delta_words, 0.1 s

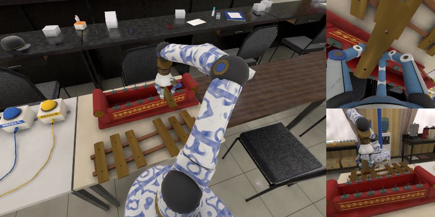R 4 569 597, -1 100 -2, -94 -2 -34, 28, tips 0 -45 146, 7 8 141, -6 8 141. Base. Camera 754, 0 75 66, 100 0 0

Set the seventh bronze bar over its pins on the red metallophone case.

R right 24 up 5 away 54 tipaway 1 cw 1 close 14t500539486i495476488m505476488 B500500500
